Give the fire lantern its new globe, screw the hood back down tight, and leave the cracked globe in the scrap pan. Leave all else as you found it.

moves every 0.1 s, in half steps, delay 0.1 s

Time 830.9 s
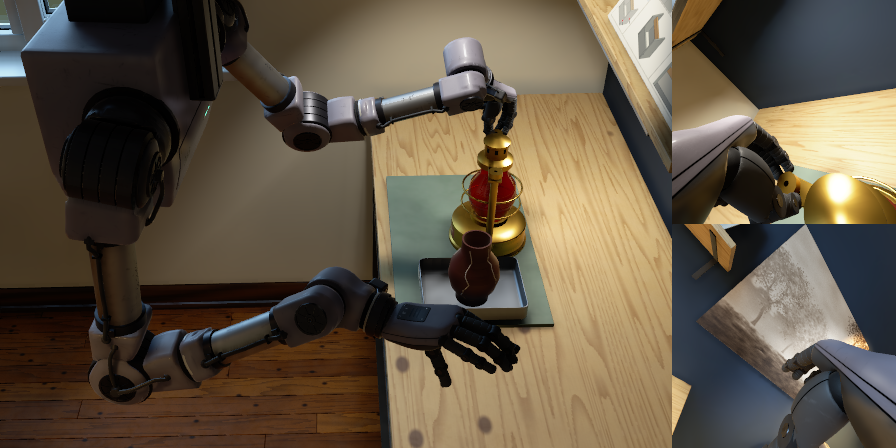C539 R544734462562572468570431481096t515488623i526605624m505606625r484606622l460602603e419742471 L575751639501600500430500428022t515473625i522435626m505435626r489460566l473462559e480727612

L500502500501544502500t501490497i500505498m500503498r500500497l500500498
L498502501500588500500t501487497i499508498m500506498
L497500502500612500500t500489497i500506498m500505498r500500497l500500497
L497500500500616500500t500489497r500500497
L497500500499618498500i499507498l500500498
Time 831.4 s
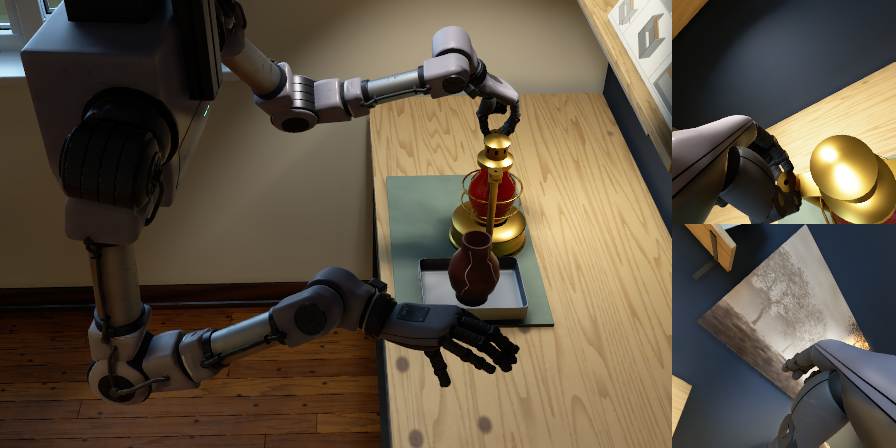C539 R544734462562572468570431481096t515488623i526605624m505606625r484606622l460602603e419742471 L575751639499600501402499482020t516471624i522435625m505436625r489460563l473462556e473725624

L498500501497616500500r500500497l500500498
L498500501497618500500r500499497l500500498
L498500501497612500500t500492498i500505499m500504499r500500498
L498498501497570500500t500497500i500502500m500501500r500500501l500500501
L500498500498520501500t500501500i500499500m500499500r500501502
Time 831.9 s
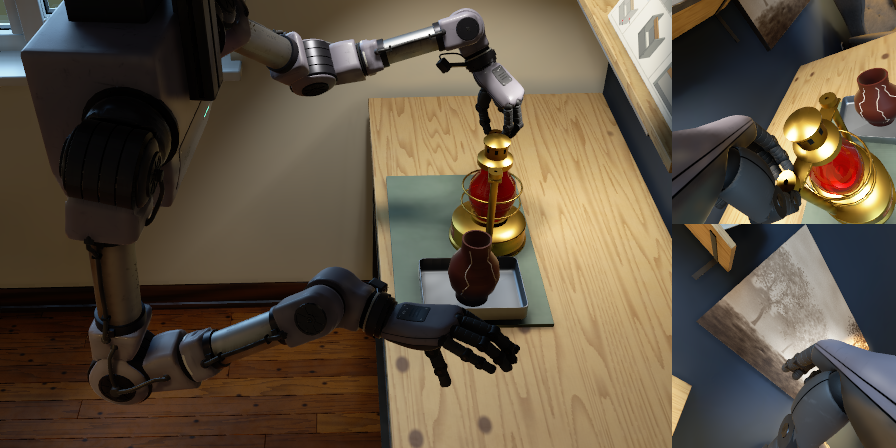C539 R544734462562572468570431481096t515488623i526605624m505606625r484606622l460602603e419742471 L574751639500600500431500572020t516471624i522435625m505436625r488459559l473462554e481711636

L498500501500458500500r500500502
L500500500500412500500i500499500m500499500
L498500497500390500500t500501500i500499500
L500498497499386498500t500502500i500499500m500498500
L503498498499382498500i500499499
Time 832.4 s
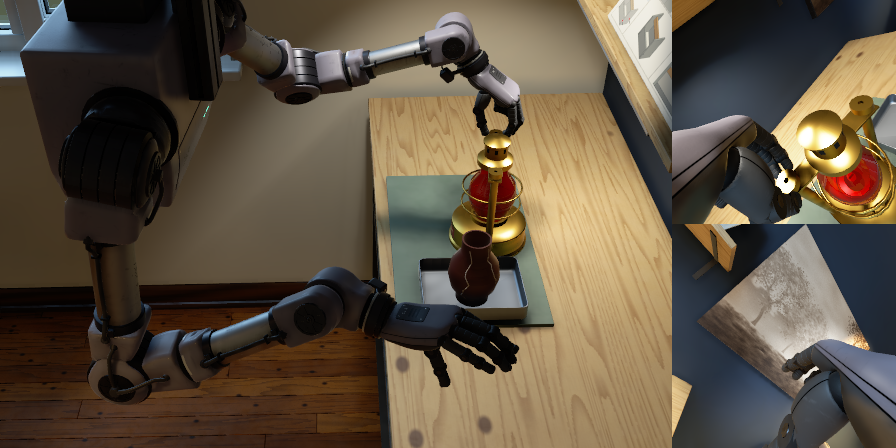C539 R544734462561572468570431481096t515488623i526605624m505606625r484606622l460602603e419742471 L574751639499600500403499524025t516473624i522433626m505433625r489460561l473462555e474716636

L503500500500382500500
L504502499500380500500
L503502498503388500500t499499500m500501500r500500505l500500504
L500500497503428500500t499496500i500504500m500504500
Li499508500m500504500
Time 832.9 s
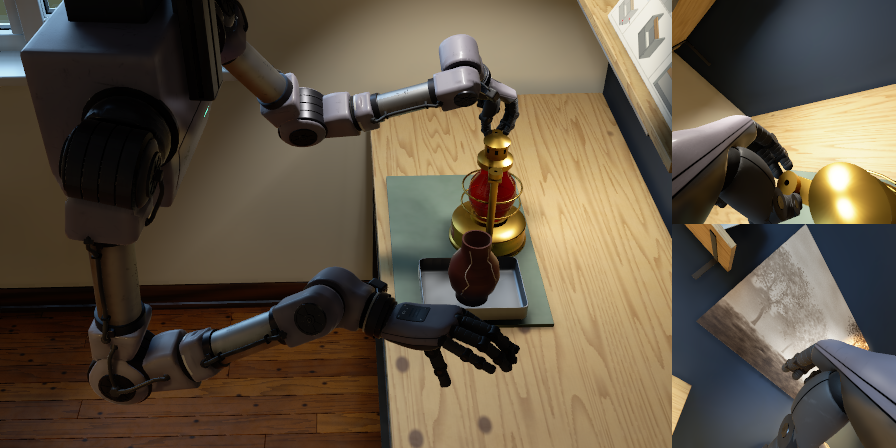C539 R544734462561572467570431481096t515488623i526605624m505606625r484606622l460602603e419742471 L575751639501600499427500432026t515473624i522432625m505433625r489460564l473462557e477727616

L500500503503494500500t500496500i500503500m500499500l500500501
L500500500501506502500t500498499i500498500m500501499
L500502500501544502500t501492498i500500499m500503499r500500499l500500499
L498500501500588500500t501489497i500504499m500506498r500500497l500500497
L497498502500612500500t501488497i500505499m500506498
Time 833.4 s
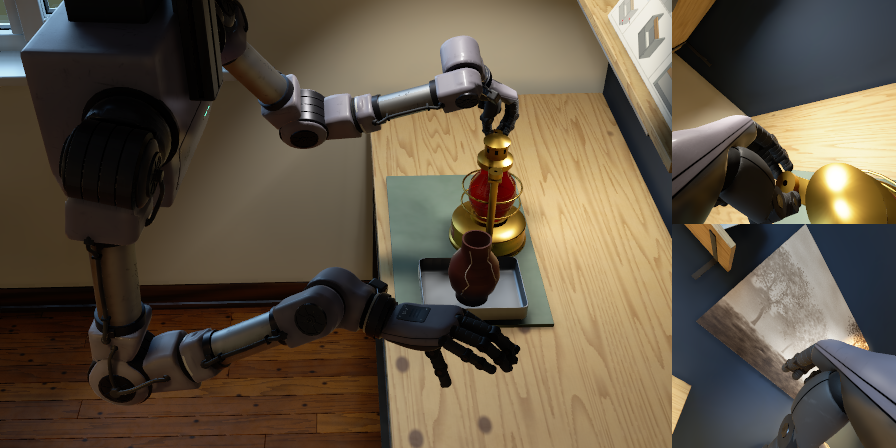C539 R544734462562572468570431481096t515488623i526605624m505606625r484606622l460602603e419742471 L575752639500600500417500444021t516471624i522435625m505435625r489460565l473462558e478727615

L497498502500616500500m500506498r500500497l500500498
L500498503499616498500t499490497r500500497l500500498
L500498503497618500500t498490497l500500498
L500498503497618500500r500500497l500500498
L500498503499612498500t498492498i500503499m500505498
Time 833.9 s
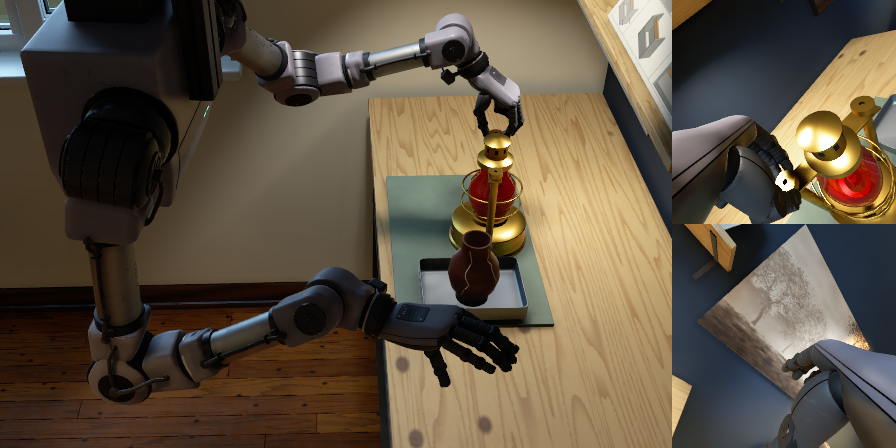C539 R544734462562572468570431481096t515488623i526605624m505606625r484606622l460602603e419742471 L574752639499600501409498542019t517470624i522435625m505435625r489460560l473462555e474717635

L501498502498570497500t500497500i500501500m500502500r500500501l500500501
L501498502497520500500t501500500i500499500m500499500
L500498500498460501500t500500499
L500498500500414500500t500501500i500499500
L499500498500392500500i500499500m500499500
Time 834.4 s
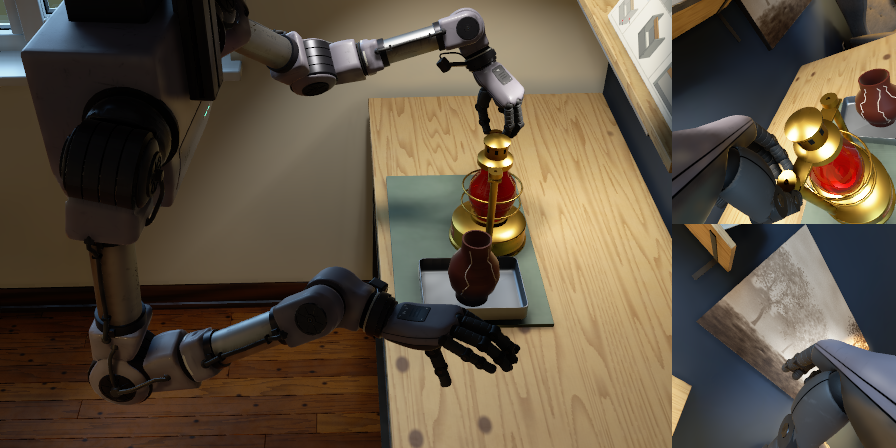C539 R544734462562572468570431481096t515488623i526605624m505606625r484606622l460602603e419742471 L574751639499600500420499560023t517471624i522434625m505433625r489460561l473462555e481711636

L500500497500384500500t500501500
L503500498499382498500
L504500499502384499500
L503502500503382500500r500500501l500500501
L502502499501392502500t498500500m500502500r500500505l500500504
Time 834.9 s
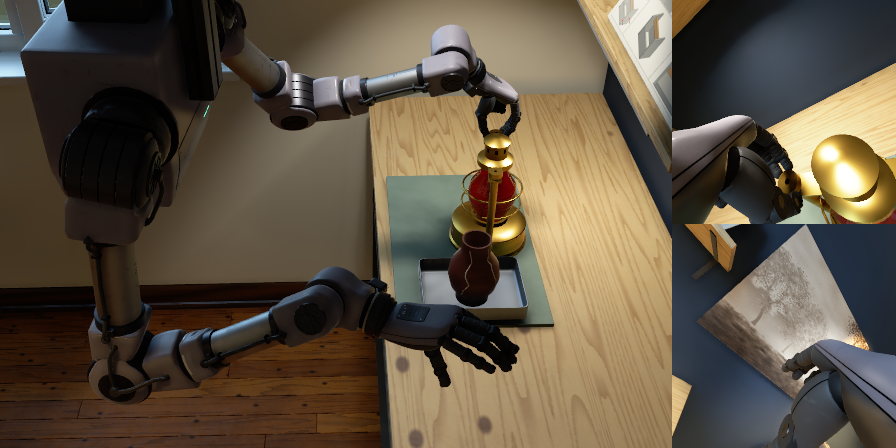C539 R544734462561572468570431481096t515488623i526605624m505606625r484606622l460602603e419742471 L575751639500600499407500463025t517473624i522433625m505432625r489460561l473462555e473724625

L500500497503430500500t498501500i500503500m500505500l500500504
hold
L500500503501496502500i500503501m500500499r500500501
L500502500m500499499
Lt501496499i500501499m500503499
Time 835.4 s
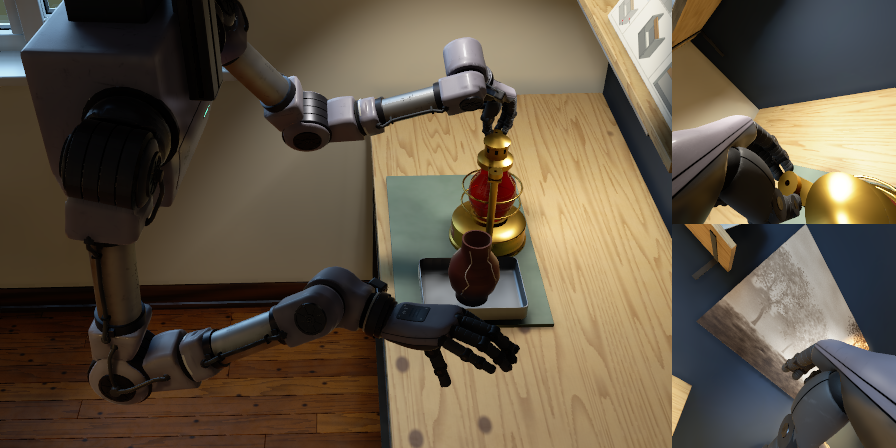C539 R544734462562572468570431481096t515488623i526605624m505606625r484606622l460602603e419742471 L575751639500600499430500428024t515474624i522435626m505435625r489460566l473462559e480727612

Lt501491498i500503498m500506499r500500497l500500497
L499500498500508500500t501495500i500501499m500504500
L499500498500546500500t500495499i500502499m500504499r500500497
L498502501500588500500t500494499i500503499m500505498r500500497l500500498
L498500501500612500500t500493499l500500498
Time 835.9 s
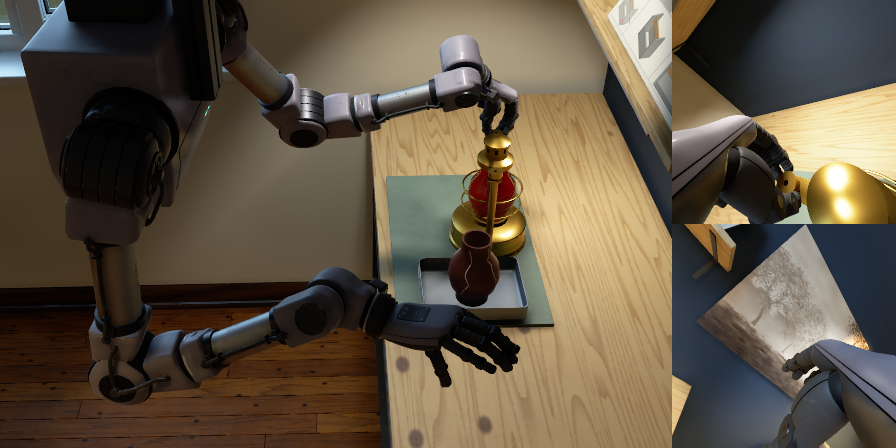C539 R544734462562572468570431481096t515488623i526605624m505606625r484606622l460602603e419742471 L575751639500600500417500444021t515472624i522436625m505436625r489460562l473462556e478727615

L497500500500618500500t500492498i500503500m500506498r500500497l500500498
L497500500499616498500t499491498i500504500r500499497l500499498
L498500501497614500500t499490497i500504499l500499498
L498500501497614500500m500507497r500499498l500499498
L498500501497608500500t500493498i500503499m500505498
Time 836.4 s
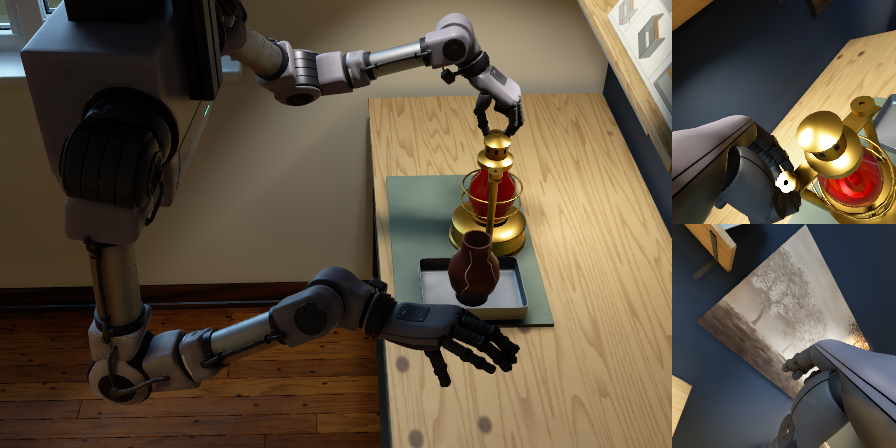C539 R544734462562572468570431481096t515488623i526605624m505606625r484606622l460602603e419742471 L575752639499600501410499543020t516471624i522436625m505436625r488459558l473461553e474716635

L498498501499572498500t500498500i500501500m500502500r500501500l500500501
L500498500499520498500t500501500i500500501m500499500r500501501
L500500500498458501500i500499500r500500501
L500500500498412501500i500499500m500499500
L499500498500392500500t500501500i500499500m500499500
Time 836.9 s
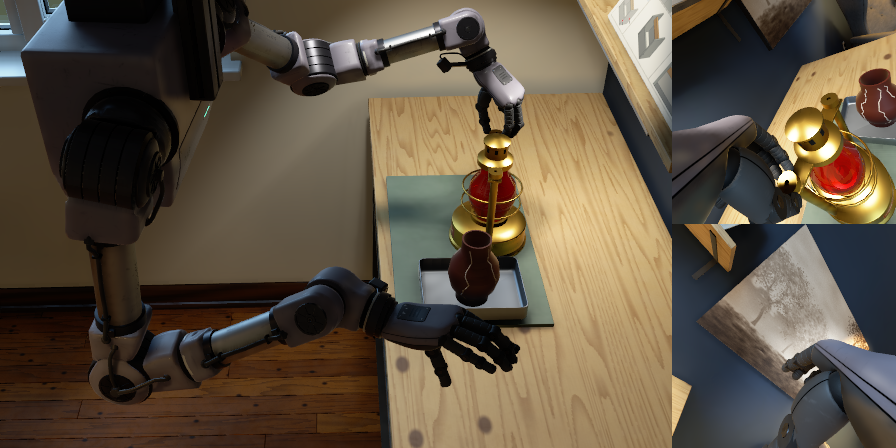C539 R544734462562572468570431481096t515488623i526605624m505606625r484606622l460602603e419742471 L575751639499600500420499560023t516473624i522435625m505434625r488459558l473461554e481711636

L499500498500384500500t500502500i500498500m500498500
L502500499499384498500
L504500499502382499500
L503500500503382500500i500499500m500499500r500501503l500501502
L502502499503392500500t499499501i500502500m500502500r500501508l500501506
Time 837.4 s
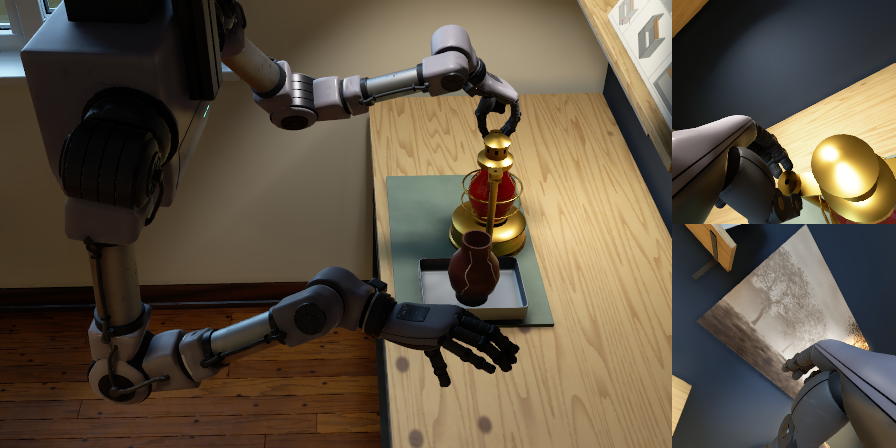C539 R544734462561572468570431481096t515488623i526605624m505606625r484606622l460602603e419742471 L575751639500600499407499462027t516474624i522432625m505432626r488459558l473461554e473724626

L502500499503430500500t499496501i500505500m500505500
Lm500505500
Lt500494500i499505500m500505500r500500501l500500501
L498502501501506502500t501495499i500501500m500502499
L497502500500544500500t501490497i500503499m500504498r500500498l500500498
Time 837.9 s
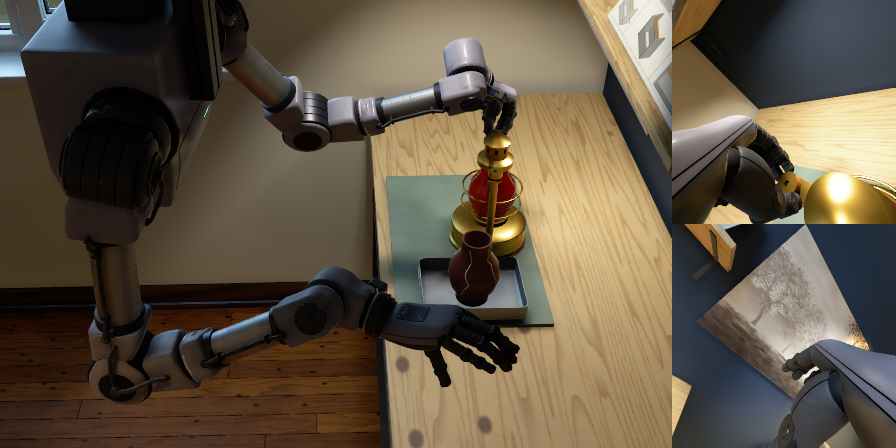C539 R544734462562572468570431481096t515488623i526605624m505606625r484606622l460602603e419742471 L575751639500600500430500429021t515473625i522436626m505436626r489460566l473462560e480727612

L497502500500588500500t501485496i500506498m500506497r500500497
L498500501500614500500t501487496r500500497l500500497
L498500501500618500500t500488496r500500497
L498500501500618500500r500500497l500500498
L498500501497618500500r500500497l500500498
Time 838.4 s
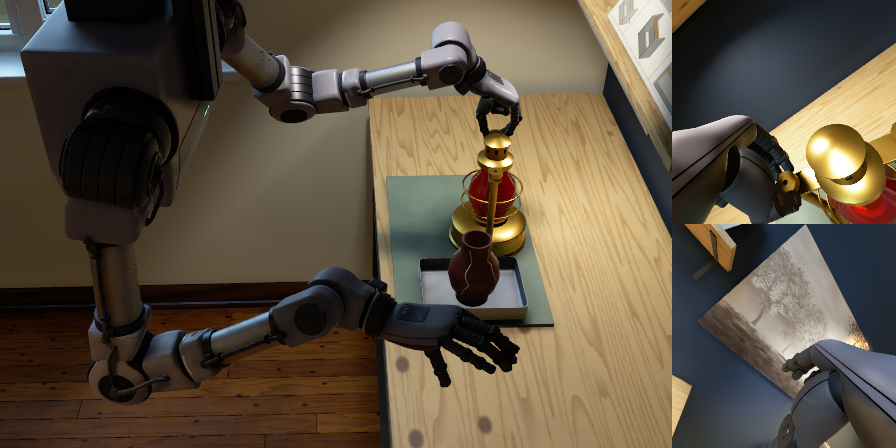C539 R544734462562572468570431481096t515488623i526605624m505606625r484606622l460602603e419742471 L575752639499600501400499502019t516471624i522436625m505436625r489460562l473462556e472722629

L498498501497620500500
L498498501497610500500t500491498i500504499m500504499r500500498l500500499
L498498501499570498500t500497499i500502499m500502499r500500501
L500498500499520498500t500501500i500499500m500500499l500500501
L500498500498458501500m500499500
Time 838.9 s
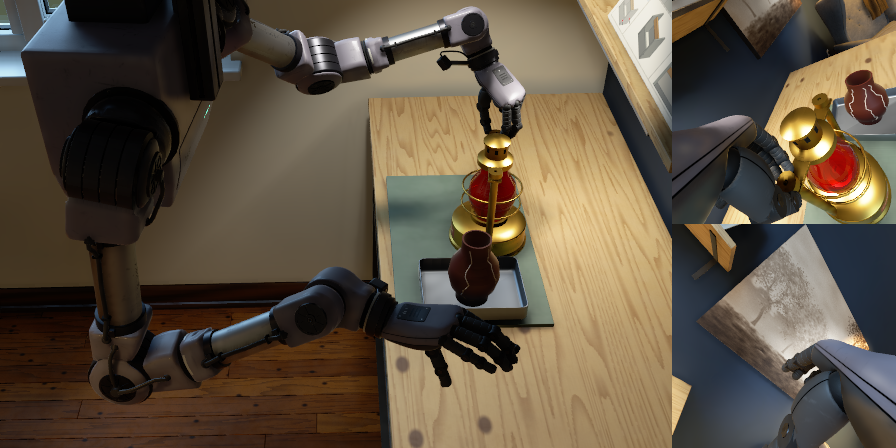C539 R544734462562572468570431481096t515488623i526605624m505606625r484606622l460602603e419742471 L574752639500600501434500575021t516472624i522436625m505436625r489460560l473462554e484710635

L500498500498414501500i500499500m500499500
L499500498500392500500t500501500i500499500m500499500
L502500499500386500500t500503500i500498500m500498500
L502500499499382498500i500498500m500498500
L502500499502380499500t500501500
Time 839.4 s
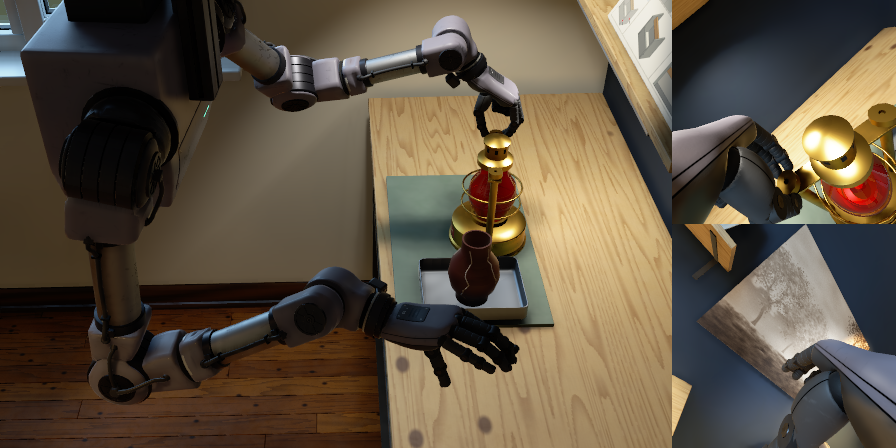C539 R544734462561572468570431481096t515488623i526605624m505606625r484606622l460602603e419742471 L575751639499600499400499505026t516474624i522433626m505433625r489460561l473462555e473719634

L502502499503380500500r500500502l500500502
L503502498503388500500t499498500i500503500m500502500r500500505l500500504
L502500499503432500500t499495500i499506500m500506500r500500505
L500500500i499506500
L500500503501496502500t500499500i500505499m500506499
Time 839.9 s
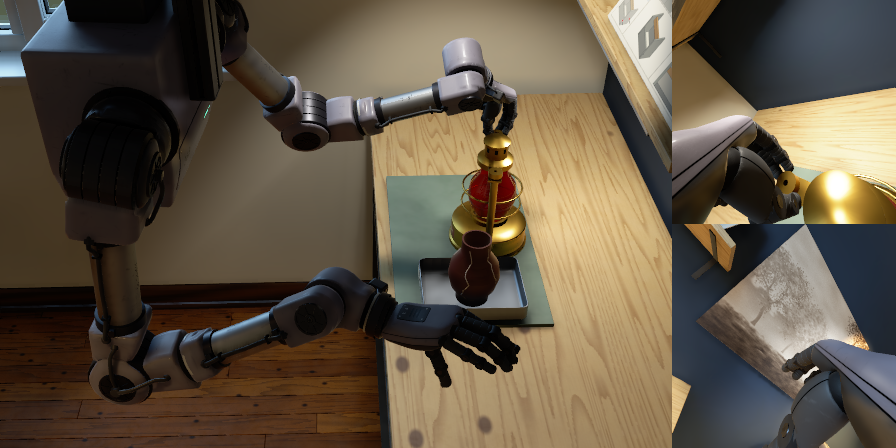C539 R544734462562572467570431481096t515488623i526605624m505606625r484606622l460602603e419742471 L575751639501600499430500429022t515472624i522435626m505435626r489460566l473462559e479727613

L500502500501506502500t500496499i500503499m500502499
L499502498501544502500t501490497i500504498m500503498r500500497l500500498
L497502500500588500500t501486496i500506498m500505497
L497500502500612500500r500500497l500500497
L497500502500618500500m500506498r500500497
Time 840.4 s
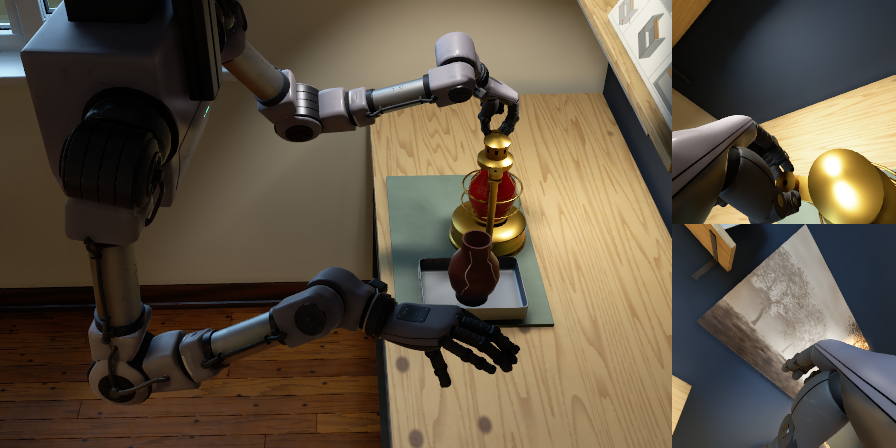C539 R544734462562572468570431481096t515488623i526605624m505606625r484606622l460602603e419742471 L575752639500600500408500462020t516471624i522437625m505436625r489460563l473462557e475726619

L498500501498616501500i499507498l500500498
L497500502497618500500r500500497l500500498
L497498502497618500500
L500498503499608498500t500491498i500505499m500504499l500500499
L500498500499570498500t500497499i500502499m500502499r500500501
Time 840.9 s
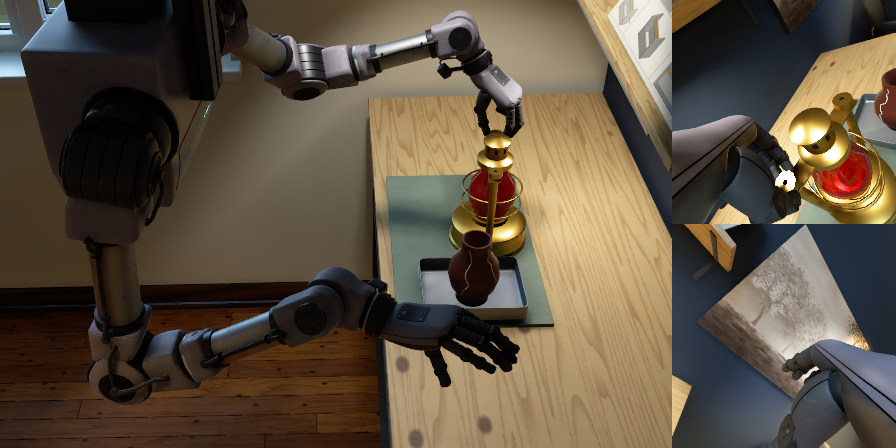C539 R544734462562572468570431481096t515488623i526605624m505606625r484606622l460602603e419742471 L574752639499600501420499560019t516471624i522436625m505436625r489460559l473462554e477714636

L500498500497522500500t500501500i500500499m500500499l500500501
L500500500498460501500i500499500m500499500
L500498500500414500500t500501500m500499500
L499500498500390500500i500499500m500499500
L502500499499384498500t500502500i500498500m500498500
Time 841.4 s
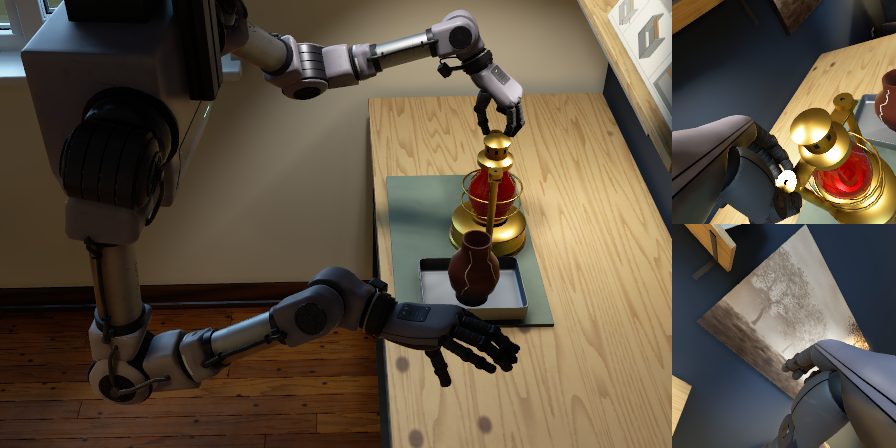C539 R544734462562572468570431481096t515488623i526605624m505606625r484606622l460602603e419742471 L574751639499600500410499543024t516473624i522434625m505433625r489460560l473462555e477714636

L503500500499384498500t500501500
L502500499502382499500
L502500499503384500500i500499500r500500502l500500501
L502502499501392502500t499499500i500502500m500502500r500500506l500500504
L502500499501432502500t499496500i500505500m500505500
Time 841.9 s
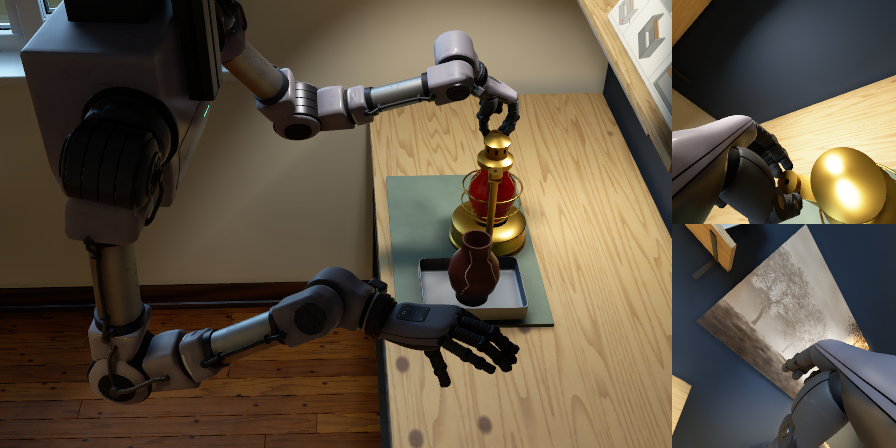C539 R544734462561572467570431481096t515488623i526605624m505606625r484606622l460602603e419742471 L575751639500600499417500445027t516474624i522432625m505432625r489460562l473462556e475726620

L502500499503474500500m500505500r500500503
Lt500499501i500505500m500505500l500500501
Lt500496499i500502499m500502499
Lt501491498i500503499m500503498r500500497l500500498
Lt501486496i500505498m500505497
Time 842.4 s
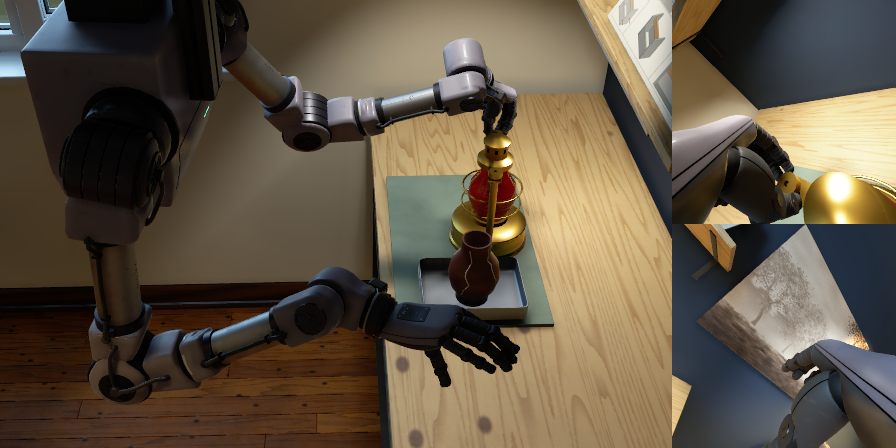C539 R544734462562572468570431481096t515488623i526605624m505606625r484606622l460602603e419742471 L575751639501600500430500429021t515473625i522436625m505436626r489460566l473462559e480727612

L498500501500508500500t501488496r500500497l500500497
L498500501500546500500t501487497i499507498m500507498r500500497
L498500501500588500500l500500498
L498500501500612500500r500500497l500500498
L497500500500616500500
